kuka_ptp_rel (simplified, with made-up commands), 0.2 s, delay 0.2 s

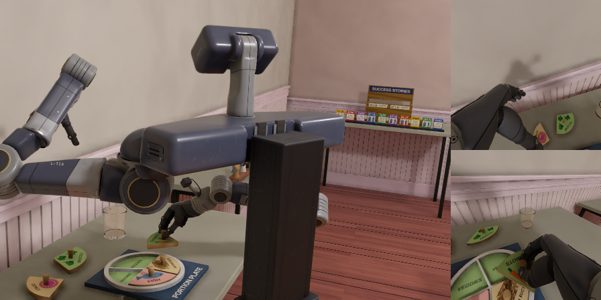R joints 77 47 -110 123 19 -56 82, 432 -96 114, 13 55 -82, 97 -23 1, 10, tips 14 32 124, 24 58 125, 6 56 125, -10 43 56, -22 42 51. L joints 47 96 -45 102 65 -114 82, 495 230 435, 20 -26 -94, -80 -60 0, 96, tips 15 12 123, 21 -106 124, 4 -106 125, -13 -107 122, -28 -104 102. Torso joints 663. Base. Camera -729 762 716, 71 -67 -22, -68 -73 5

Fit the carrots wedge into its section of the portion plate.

R: PTP_REL {A1 -7.54, A2 2.52, A3 2.35, A4 -3.17, A5 6.12, A6 3.46, A7 -4.38}
R: GRIP(0.0)
L: PTP_REL {A1 0.04, A2 -0.06, A3 0.00, A4 0.10, A5 -0.01, A6 0.00, A7 0.03}
